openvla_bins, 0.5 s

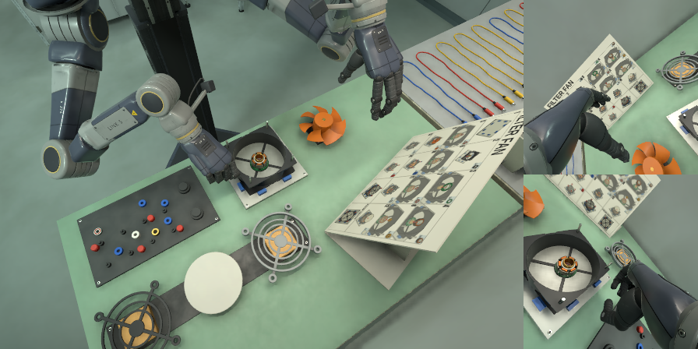R -100 -7 691, 1 47 88, 79 54 -29, 11, tips 18 28 107, 17 65 108, 6 43 74, -10 40 65, -22 39 59. L 209 -169 587, 0 47 88, -51 -76 40, 96, tips 15 12 123, 21 -106 124, 4 -106 125, -13 -107 122, -28 -104 102. Base. Camera 680, 0 -47 -88

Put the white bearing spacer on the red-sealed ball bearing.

50 175 103 128 124 122 29 128 128 128 128 128 128 128 128 128 128 128 128 129 128 129 128 128 128 128 128 128 255 128 128 128 128 128 128 128 128 128 128 128 128 128 128 128 128 128 128
